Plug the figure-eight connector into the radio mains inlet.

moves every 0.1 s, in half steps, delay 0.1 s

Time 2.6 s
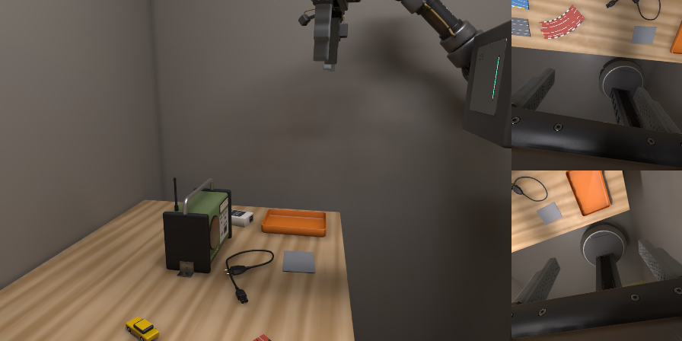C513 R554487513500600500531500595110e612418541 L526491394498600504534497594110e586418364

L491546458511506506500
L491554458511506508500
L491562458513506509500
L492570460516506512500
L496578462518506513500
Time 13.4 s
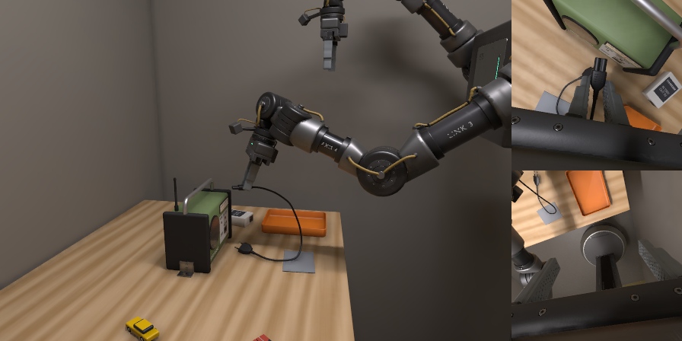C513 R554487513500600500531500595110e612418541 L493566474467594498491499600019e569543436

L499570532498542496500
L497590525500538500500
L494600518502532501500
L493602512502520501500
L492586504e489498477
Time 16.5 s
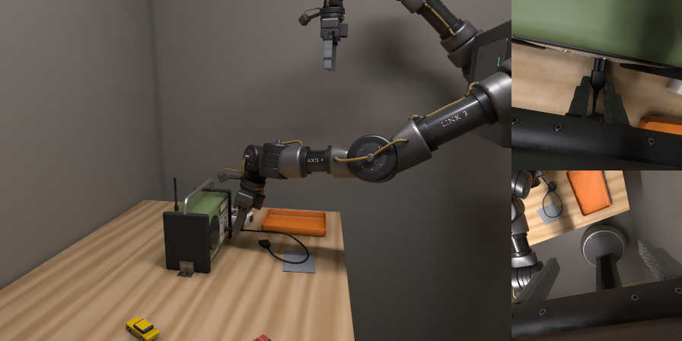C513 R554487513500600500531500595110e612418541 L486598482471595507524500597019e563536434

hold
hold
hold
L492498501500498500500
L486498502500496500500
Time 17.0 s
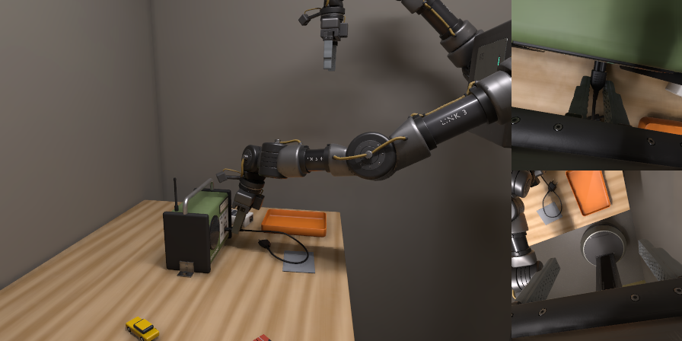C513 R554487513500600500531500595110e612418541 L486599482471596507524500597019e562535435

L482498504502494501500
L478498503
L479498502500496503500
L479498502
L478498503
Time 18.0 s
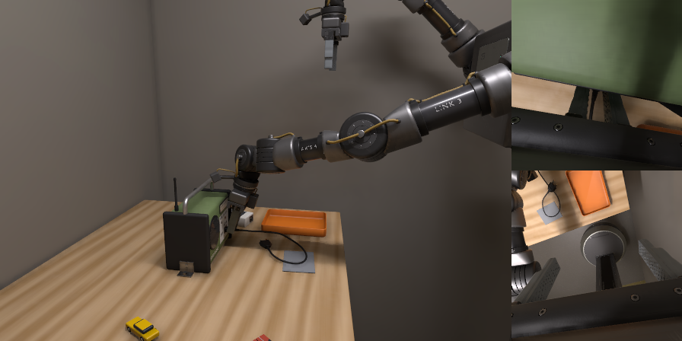C513 R555487513500600500531500595110e612418541 L482598483472596505521500598019e559526440

L483498503502500504500
hold
hold
hold
L489498502
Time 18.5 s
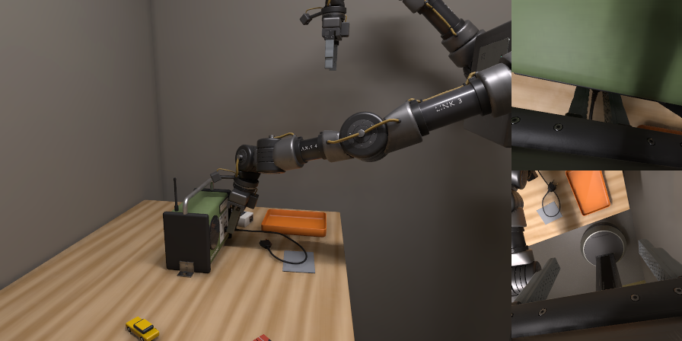C513 R555487513500600500531500595110e612418541 L482598483472596505521501598019e559527440

L497498500
L503498500
L506500499
L507500498
hold
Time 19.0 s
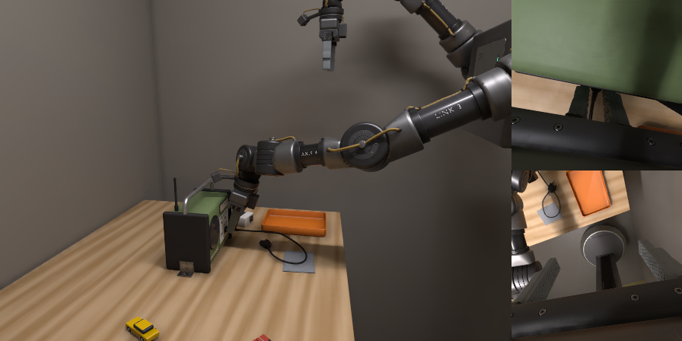C513 R553487513500600500531500595110e612418541 L482598483470595506521500598019e560531437

hold
R503498500 L507498500
hold
L508498499498500499526
hold
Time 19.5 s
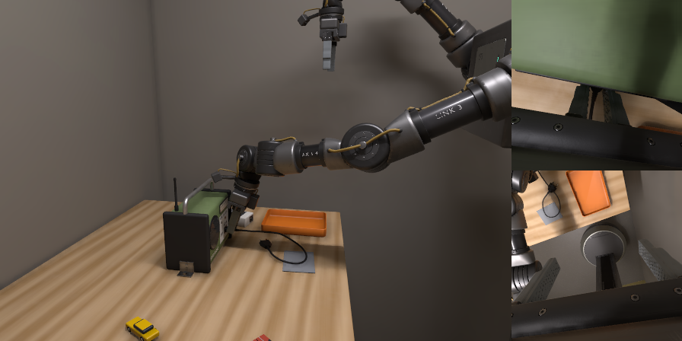C513 R553487513500600500531500595110e612418541 L482598483470595506521500598019e561531437

hold
L506498499501500498500
hold
hold
L506496499
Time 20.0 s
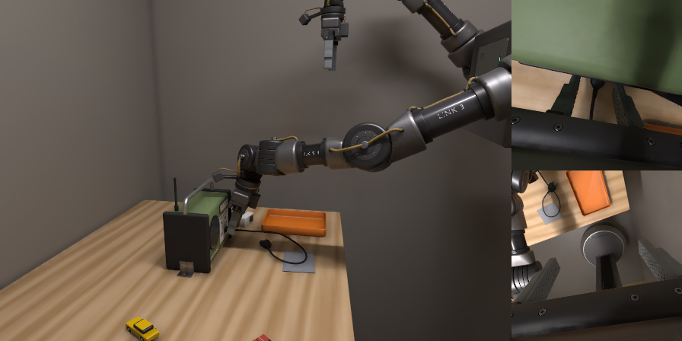C513 R554487513500600500531500595110e612418541 L483598483471595506521500598045e561531437

L514480498
R503500500 L526462495
L536450492
L547450490
L550454490
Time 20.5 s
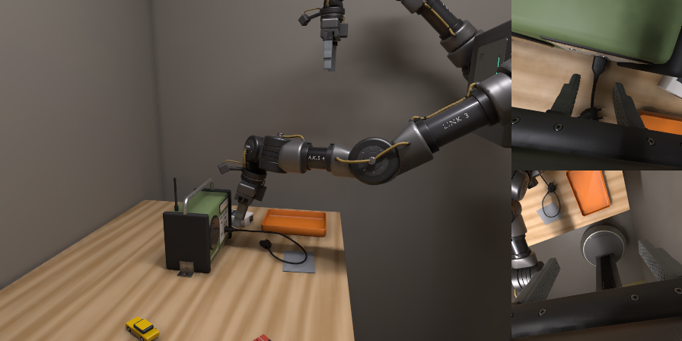C513 R554487513500600500531500595110e612418541 L490590482471595507521500598045e566541433

L547462490
L539472491
L529482494
hold
hold
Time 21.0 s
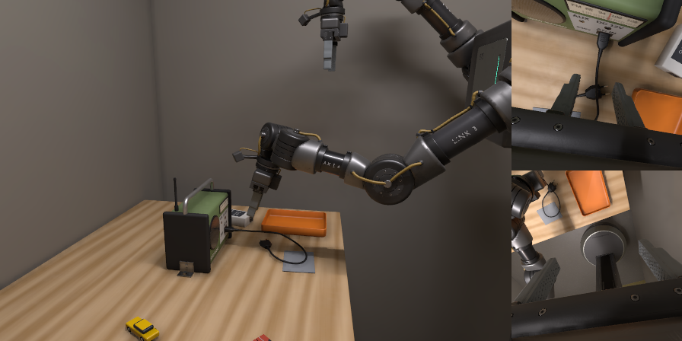C513 R554487513500600500531500595110e612418541 L498583480471595506521500598045e572547435

L502500501
hold
hold
hold
hold
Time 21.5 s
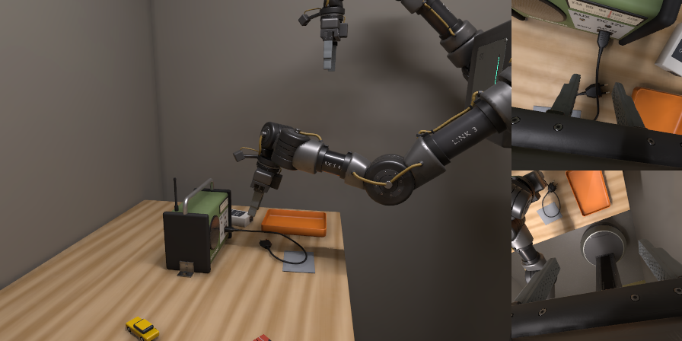C513 R554487513500600500531500595110e612418541 L498583480471595506521500598045e573548435

hold
hold
hold
hold
hold
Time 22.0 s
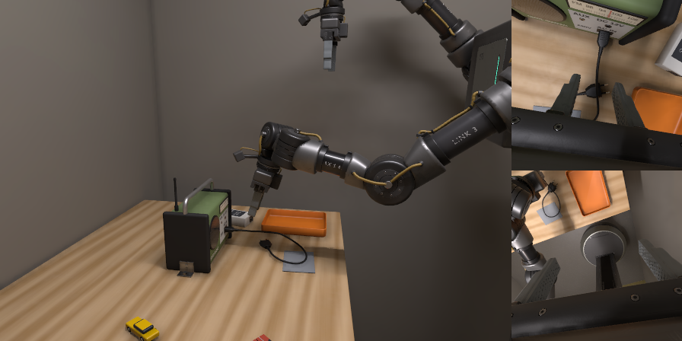C513 R554487513500600500531500595110e612418541 L498583480471595506521500598045e573548435

L500500500
done
